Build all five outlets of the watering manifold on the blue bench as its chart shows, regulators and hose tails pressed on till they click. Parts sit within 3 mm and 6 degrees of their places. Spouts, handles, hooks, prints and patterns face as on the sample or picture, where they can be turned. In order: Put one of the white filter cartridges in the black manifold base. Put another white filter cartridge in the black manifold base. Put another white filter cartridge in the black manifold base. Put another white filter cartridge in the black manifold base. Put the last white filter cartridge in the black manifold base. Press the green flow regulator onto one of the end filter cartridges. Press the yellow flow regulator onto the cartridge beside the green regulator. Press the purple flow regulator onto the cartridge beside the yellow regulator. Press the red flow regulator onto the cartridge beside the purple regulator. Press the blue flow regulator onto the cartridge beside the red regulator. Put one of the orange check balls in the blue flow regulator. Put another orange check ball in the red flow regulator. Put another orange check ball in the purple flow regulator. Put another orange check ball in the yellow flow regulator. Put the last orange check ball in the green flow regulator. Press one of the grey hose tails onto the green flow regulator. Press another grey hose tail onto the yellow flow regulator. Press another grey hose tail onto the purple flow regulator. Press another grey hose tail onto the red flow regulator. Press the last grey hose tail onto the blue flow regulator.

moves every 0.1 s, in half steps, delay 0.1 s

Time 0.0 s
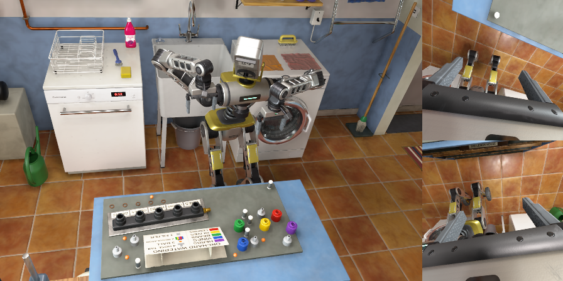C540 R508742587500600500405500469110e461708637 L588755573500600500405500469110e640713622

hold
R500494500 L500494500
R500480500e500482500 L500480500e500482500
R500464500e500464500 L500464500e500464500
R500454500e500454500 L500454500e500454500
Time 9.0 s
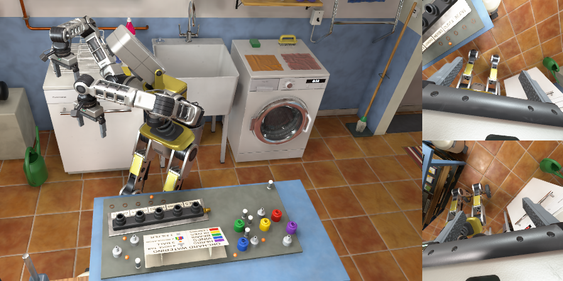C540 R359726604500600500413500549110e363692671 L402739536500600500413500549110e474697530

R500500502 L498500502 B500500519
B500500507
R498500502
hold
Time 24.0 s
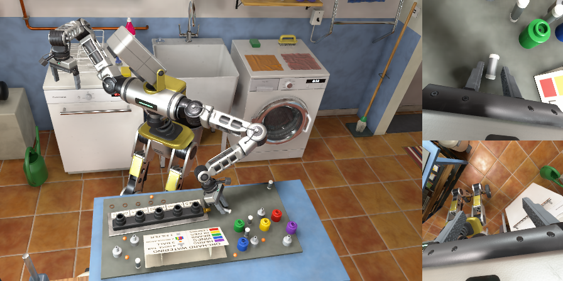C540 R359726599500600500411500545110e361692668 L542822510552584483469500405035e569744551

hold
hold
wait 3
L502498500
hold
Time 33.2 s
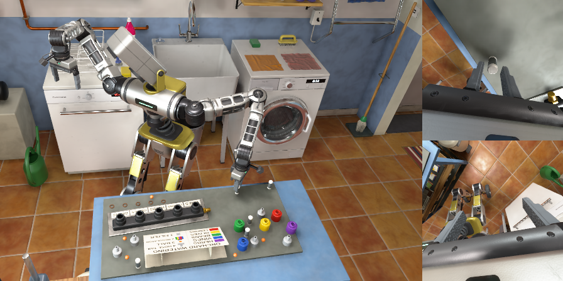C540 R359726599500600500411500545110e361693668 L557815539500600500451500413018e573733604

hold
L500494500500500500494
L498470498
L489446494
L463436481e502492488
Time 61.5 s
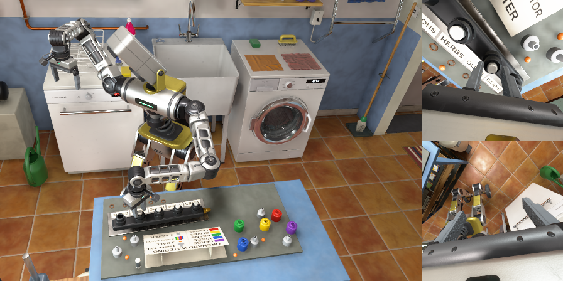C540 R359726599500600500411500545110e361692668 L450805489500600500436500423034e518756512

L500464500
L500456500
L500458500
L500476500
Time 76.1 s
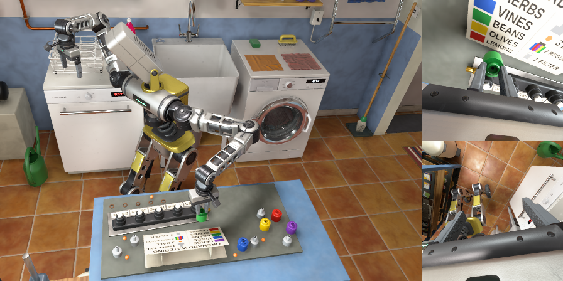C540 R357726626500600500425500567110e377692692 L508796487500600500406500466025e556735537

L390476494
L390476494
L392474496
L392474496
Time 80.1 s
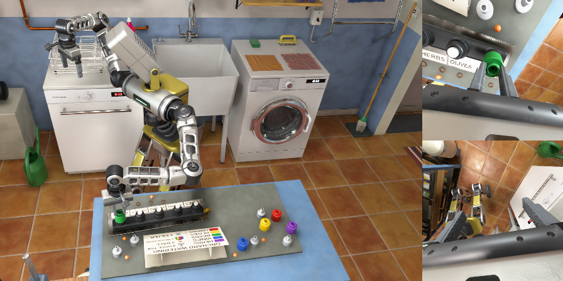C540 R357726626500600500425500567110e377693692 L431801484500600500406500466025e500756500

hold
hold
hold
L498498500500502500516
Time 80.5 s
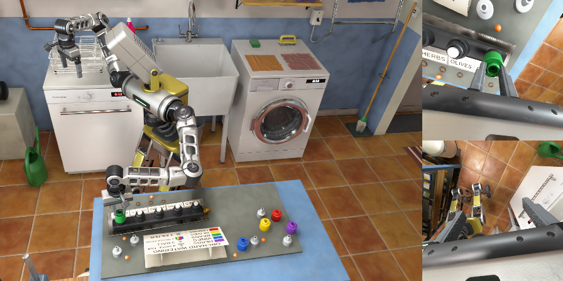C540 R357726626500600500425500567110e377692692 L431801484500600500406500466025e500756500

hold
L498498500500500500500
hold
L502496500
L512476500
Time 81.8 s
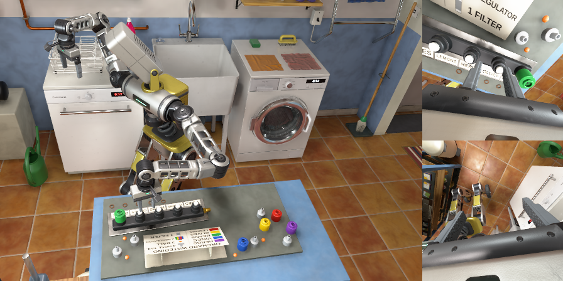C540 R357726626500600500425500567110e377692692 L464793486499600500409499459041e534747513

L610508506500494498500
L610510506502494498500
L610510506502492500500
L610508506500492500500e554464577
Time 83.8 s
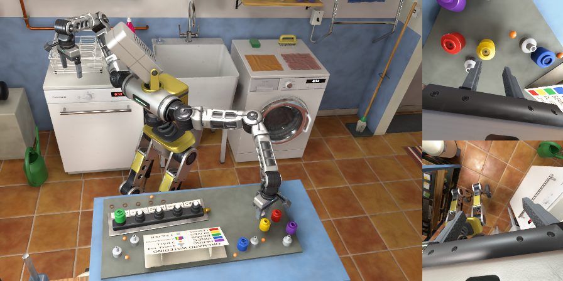C540 R357726626500600500425500567110e377692692 L581805491499600500424499435041e564734558

hold
hold
hold
L500520500
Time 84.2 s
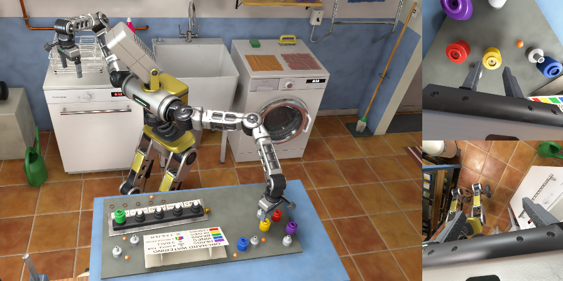C540 R357726626500600500425500567110e377692692 L584807491500600500424500435041e564734558

L500538500
L500536498
L500524500
hold
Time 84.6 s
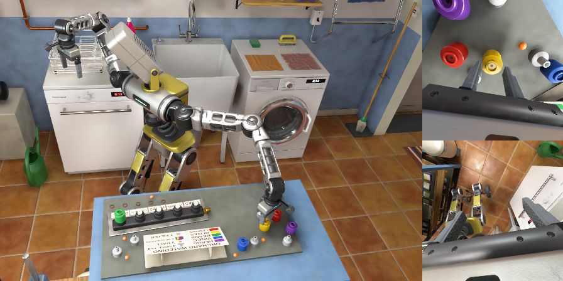C540 R357726626500600500425500567110e377692692 L584814491500600500424500435041e563736556

hold
L500500500
hold
L500500500500500500460
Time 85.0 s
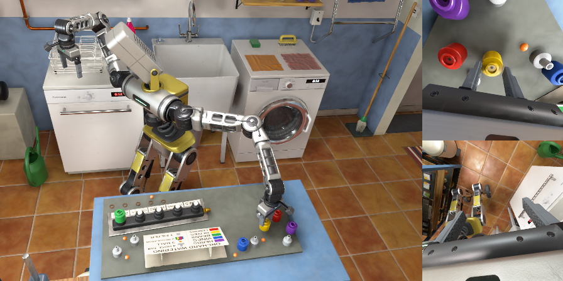C540 R357726626500600500425500567110e377692692 L584815491500600500424500435041e563736556

hold
hold
hold
L498496500
L492474499
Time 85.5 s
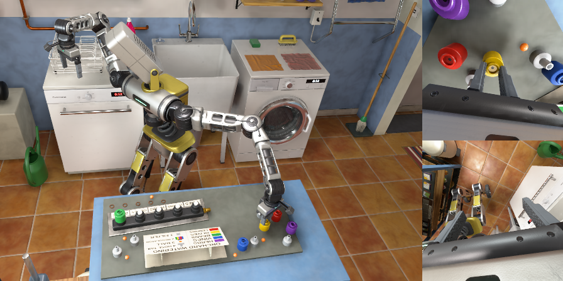C540 R357726626500600500425500567110e377692692 L583814491500600500424500435025e563736556

L480452499
L447452500
L415466499e501480518
L398476497e500486512
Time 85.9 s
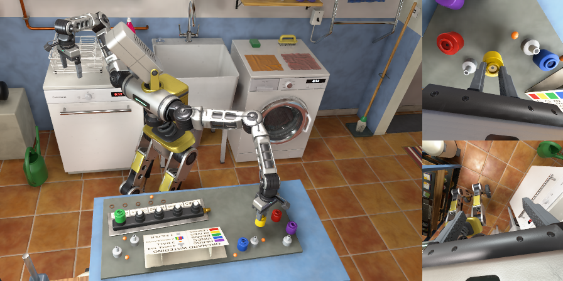C540 R357726626500600500425500567110e377692692 L573805491500600500424500435025e564731560

L394480498e499488504
L394480498
L394480498
L394482498
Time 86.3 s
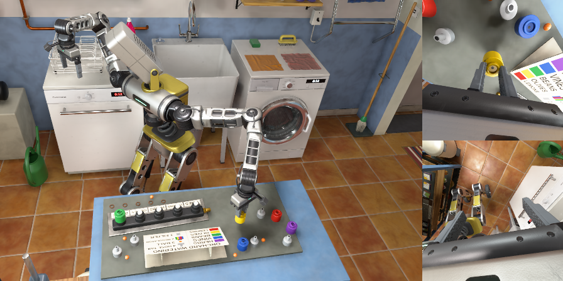C540 R357726626500600500425500567110e377692692 L550801490500600500424500435025e563728559

L393482498
L393482498e493508465
L394480498
L394480496
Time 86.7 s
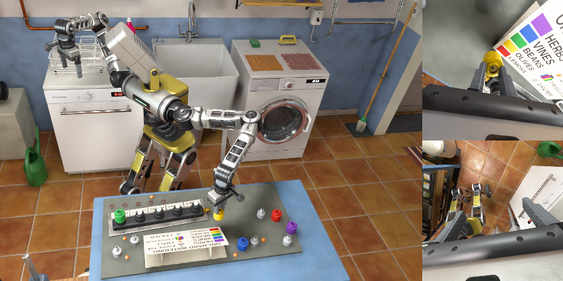C540 R357726626500600500425500567110e377692692 L526797490500600500424500435025e561729552

L394482498
L394482498
L394480498
L394482498
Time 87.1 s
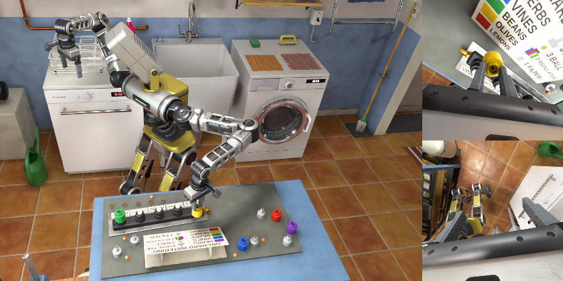C540 R357726626500600500425500567110e377692692 L503792490500600500424500435025e556733538

L394482496
L394482496
L393480498
L393482498
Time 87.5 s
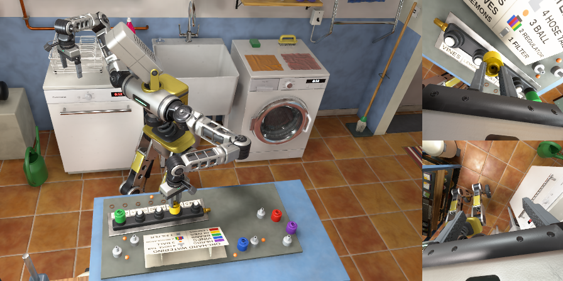C540 R357726626500600500425500567110e377692692 L480788489500600500424500435025e544742521

L394484498
L394492498e410530437
L398504497
L419522498
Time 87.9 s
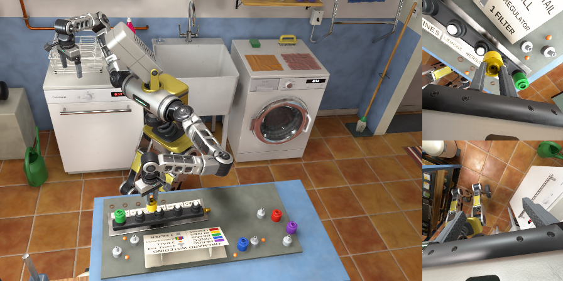C540 R357726626500600500425500567110e377692692 L457787489500600500424500435025e525750507

L447536500
L476526500
hold
hold
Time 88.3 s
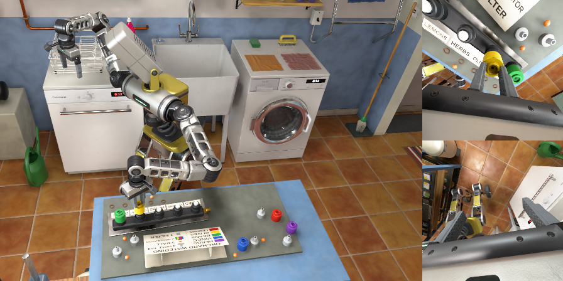C540 R357726626500600500425500567110e377692692 L450792489500600500424500435025e519752505

hold
L500508500
L500516500
L500520500
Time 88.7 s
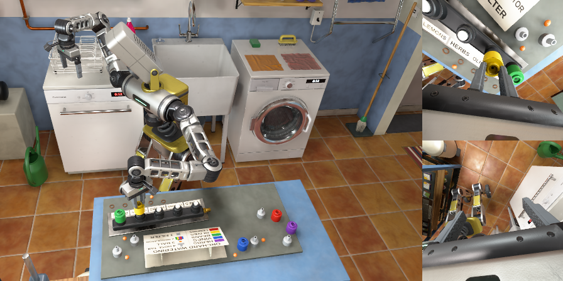C540 R357726626500600500425500567110e377692692 L450793489500600500424500435025e519753505

L500520500
L500520500
L500520500
L500520500
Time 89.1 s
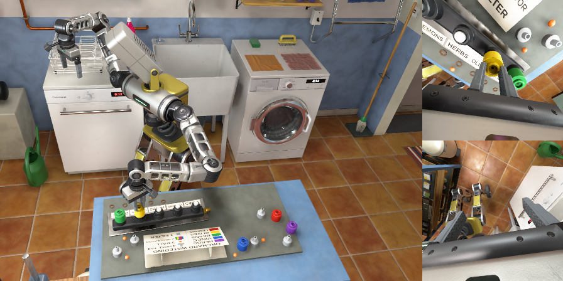C540 R357726626500600500425500567110e377692692 L450798489500600500424500435025e519754505

L500520500
L500522500
L500524500
L500532498
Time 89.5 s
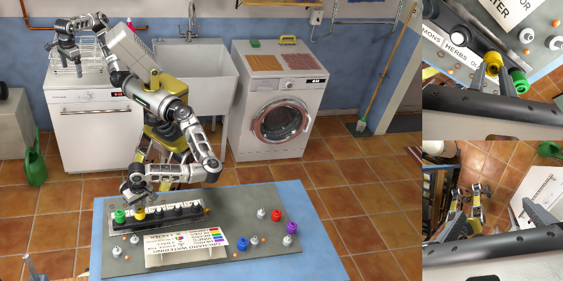C540 R357726626500600500425500567110e377692692 L450801489500600500424499435025e520755506

L500542498
L500542498
L498540498
L498520498
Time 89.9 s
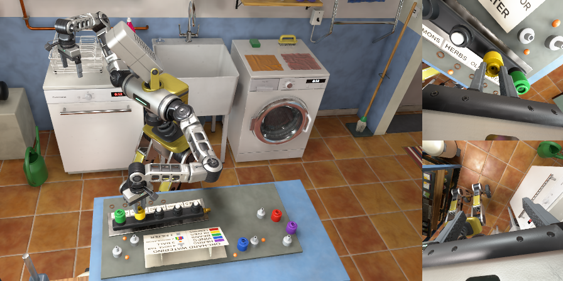C540 R357726627500600500425500567110e377692692 L450801489500600500424500435026e520755506

L498502498
L498498498
hold
hold
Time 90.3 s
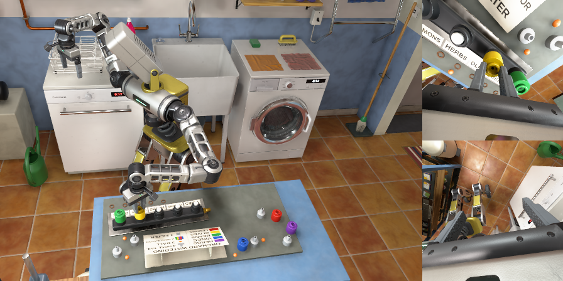C540 R357726626500600500425500567110e377692692 L450801489500600500424500435025e520755506

hold
L498498498500500500516
hold
hold
hold
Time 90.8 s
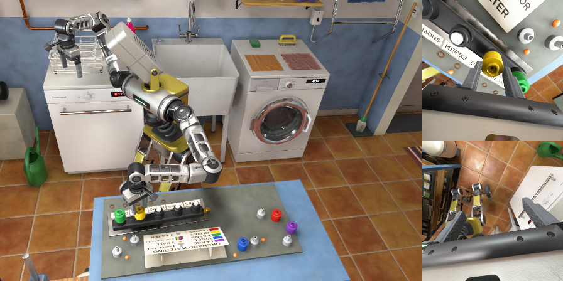C540 R357726626500600500425500567110e377692692 L450801489500600500424500435041e519755505

L502496500
L516480500
L535466501498498500500
L567474500498496498500
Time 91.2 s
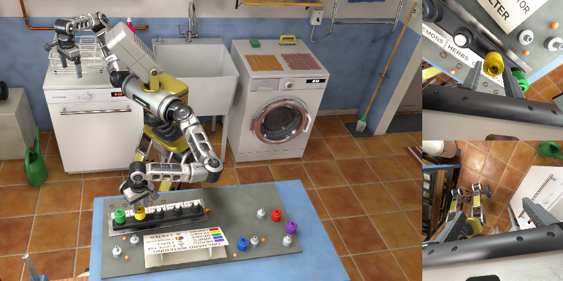C540 R357726626500600500425500567110e377692692 L453797489500600499424500434041e523753507

L595492500498494498500
L607502500498492498500
L607504500500494498500
L607504500499494496500
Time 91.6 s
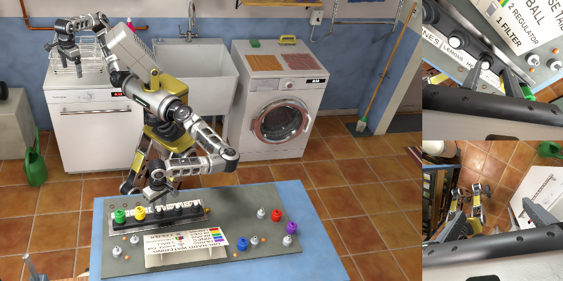C540 R357726626500600500425500567110e377692692 L475796488501600498428499431041e541745518

L609506500497494496500
L609506500497494496500
L607504500498492498500e550460577
L607504500498492498500
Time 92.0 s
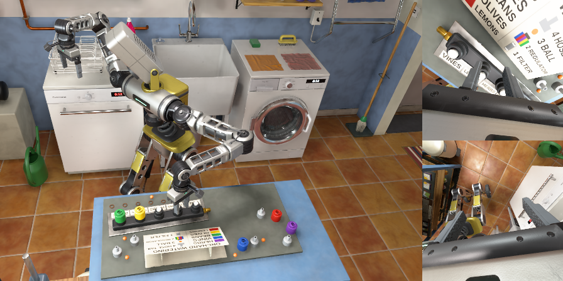C540 R357726626500600500425500567110e377692692 L499797488503600496431500427041e554734534

L607506500497494496500
L609506500499494496500
L609504500499494496500
L609504500497492496500
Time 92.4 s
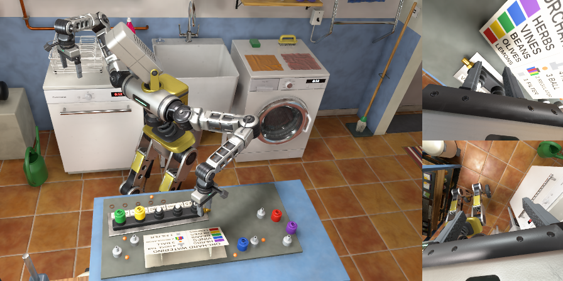C540 R357726626500600500425500567110e377692692 L523798488506600495435500424041e560727549

L607506500497492496500e511486547
L607506500497494496500e510496543
L607504500498494498500
L607504500498494498500
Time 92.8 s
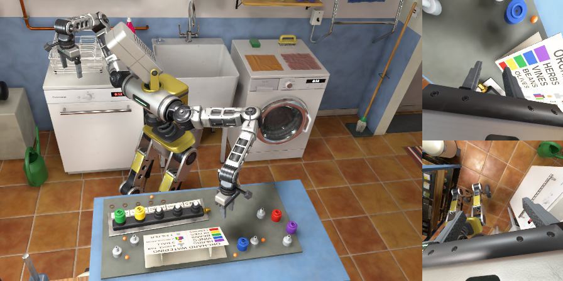C540 R357726626500600500425500567110e377692692 L546799488508600494439500421041e562725558

L607504500497494496500
L609506500497492496500
L607506500499492496500
L607504500499494496500e504516501
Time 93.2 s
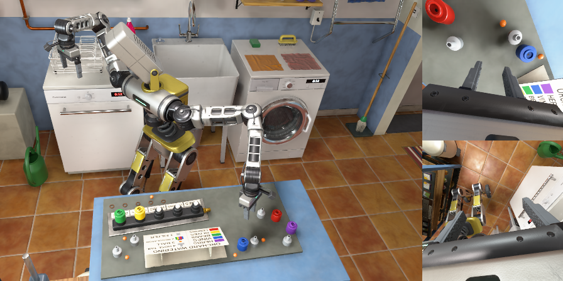C540 R357726626500600500425500567110e377692692 L570800488510599493443500418041e563726561

L607504500497494496500e505524495
L607506500497494496500
L607506500497494496500
L607506500497494496500
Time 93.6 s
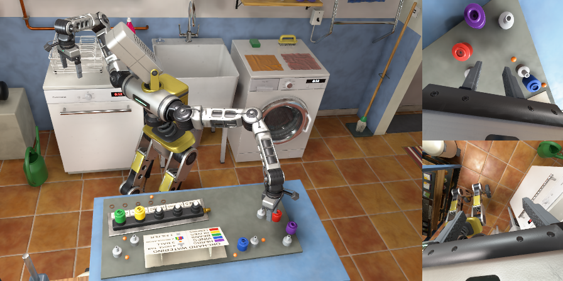C540 R357726626500600500425500567110e377692692 L593801488512599492447500415041e563731559

L603512499497494496500
L583524500499494496500
L559532499499494496500
L530522498
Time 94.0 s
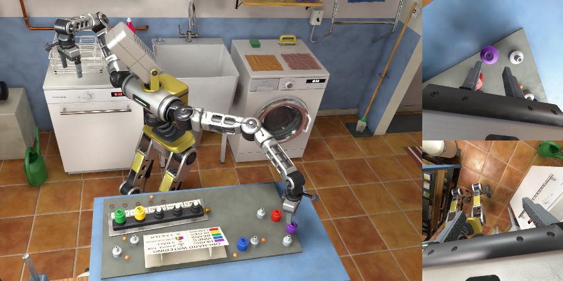C540 R357726626500600500425500567110e377692692 L612806488514599492451500413041e562738550

L508508499
hold
hold
L502518500
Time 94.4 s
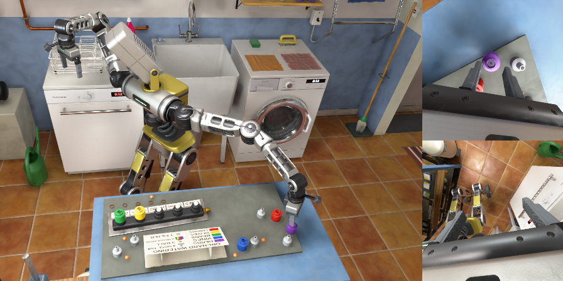C540 R357726626500600500425500567110e377692692 L613807488515599492451500413041e561739549

L502536500
L500536500
L500524500
L500512500
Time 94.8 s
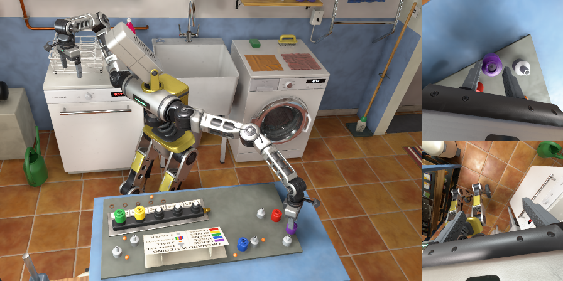C540 R357726626500600500425500567110e377692692 L613814488515599492451500413041e561742548

hold
hold
hold
L500498500500500500460
hold
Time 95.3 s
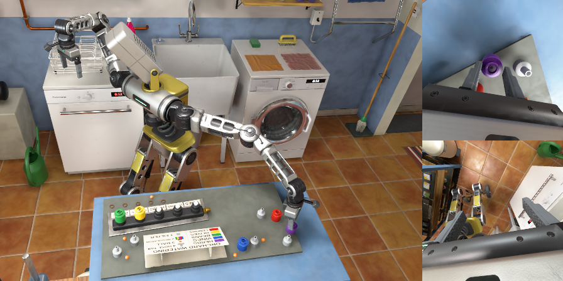C540 R357726626500600500425500567110e377692692 L613814488515599491451500413040e561742547

hold
hold
L494486501
L486460502
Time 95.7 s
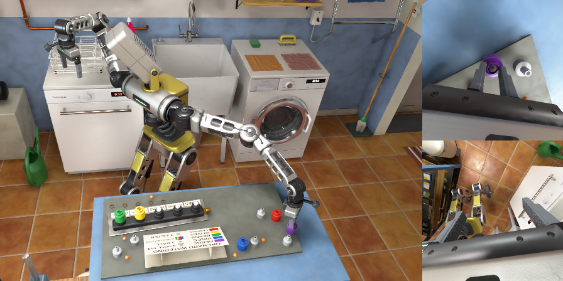C540 R357726626500600500425500567110e377692692 L612813488515599492451500413025e561741548

L462450502e510462539
L426462503e510454553
L399476503e508456551
L389482502
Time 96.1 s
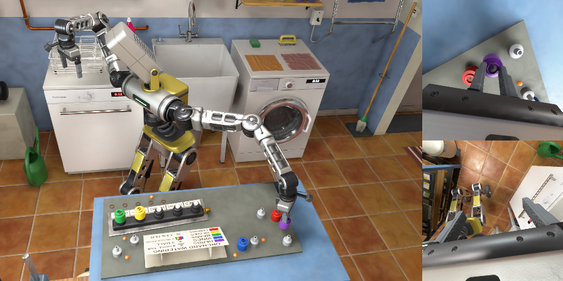C540 R357726626500600500425500567110e377692692 L598805489516598491451500413025e563732558

L387484503
L387484503
L385484503e496476513
L385486505e497484507
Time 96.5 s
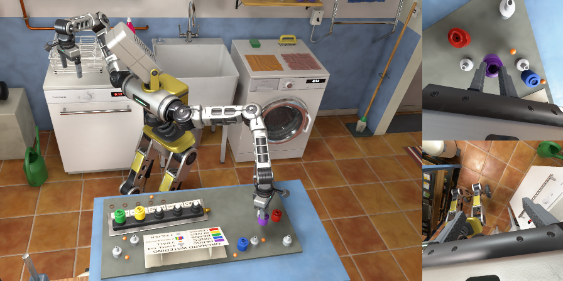C540 R357726626500600500425500567110e377692692 L574801490516598491451500413025e562724563

L387486505
L387486503
L387486503
L387484503
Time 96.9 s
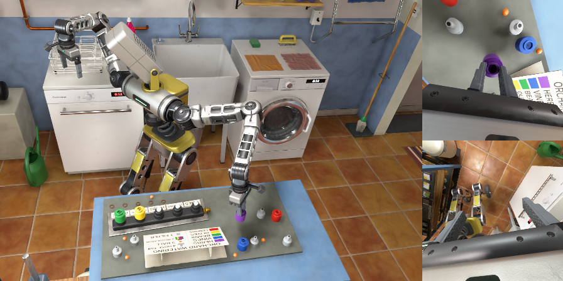C540 R357726626500600500425500567110e377692692 L549798491515598491451500413025e561721561

L387484503e495508464
L387486503e494514456
L387484503e490518447
L387484505e484522436
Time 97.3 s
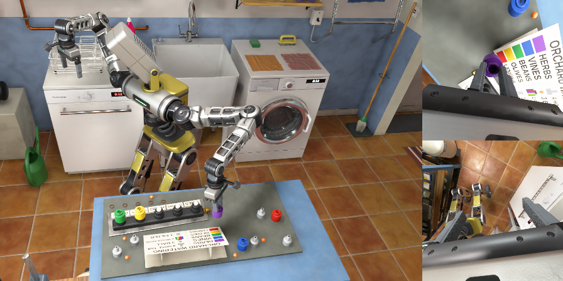C540 R357726626500600500425500567110e377692692 L525794491515598491451500413025e559723551

L389484504e481530430
L389486502
L387486503
L387484503
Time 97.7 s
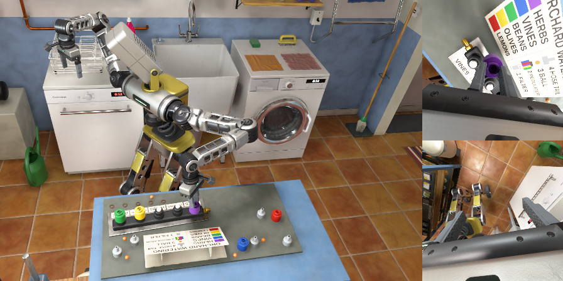C540 R357726626500600500425500567110e377692692 L500791492515598492451500413025e553732534

L387486503
L387488503
L397498503
L419514502
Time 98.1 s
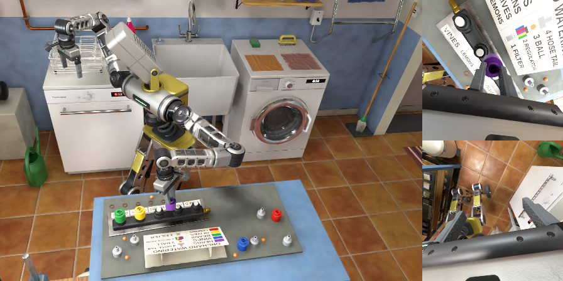C540 R357726626500600500425500567110e377692692 L476788493515598492451500413025e537748515

L448522502
L476514502
hold
hold
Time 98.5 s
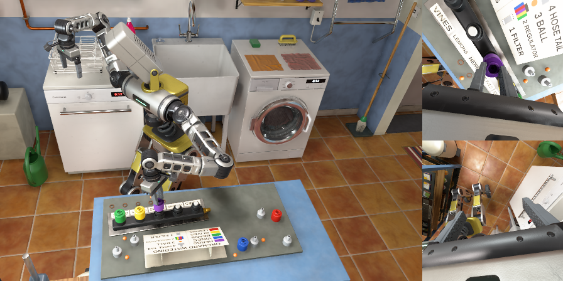C540 R357726626500600500425500567110e377692692 L469791494515598492451500413025e530753511

L500508500
L500516500
L502520500
L502520500
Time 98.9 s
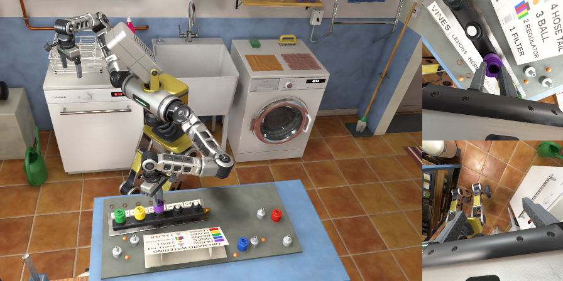C540 R357726626500600500425500567110e377692692 L470794494515598491451500413025e531753511

L500520500
L500520500
L500522500
L500522500
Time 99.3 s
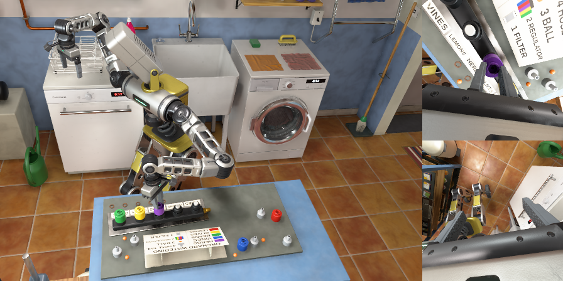C540 R357726626500600500425500567110e377692692 L470799494515599492451500413025e532754512

L500522500
L500524500
L500534500
L500540498
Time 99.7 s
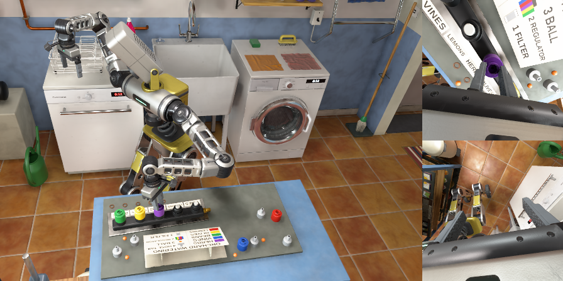C540 R357726626500600500425500567110e377692692 L470800494515598491451499413026e532754512

L500540498
L500538498
L500520498
L500502498
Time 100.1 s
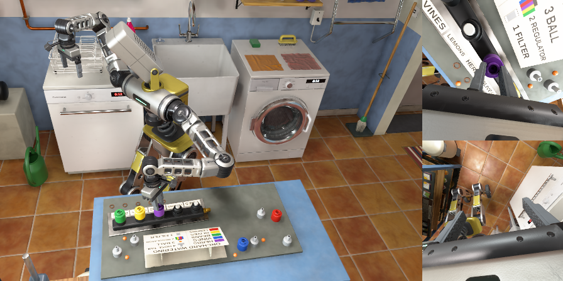C540 R357726626500600500425500567110e377692692 L470800494515598491451500413026e532754512

L500498498
hold
hold
hold
L500498498500500500516
